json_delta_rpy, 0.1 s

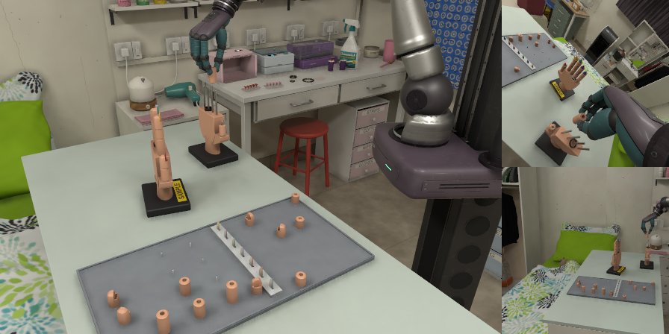R 568 -116 273, 0 1 -100, 74 67 0, 8, tips 14 34 124, 22 60 126, 4 53 125, -12 50 122, -28 52 110. Base. Camera 503 921 528, -3 -89 -46, -100 3 0

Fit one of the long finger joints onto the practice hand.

{"arm": {"position": {"x": -0.1, "y": -1.3, "z": -4.5}, "grip": 0.00, "thumb": {"thumb_x": 0.7, "thumb_y": -0.1, "thumb_z": -1.4}}}
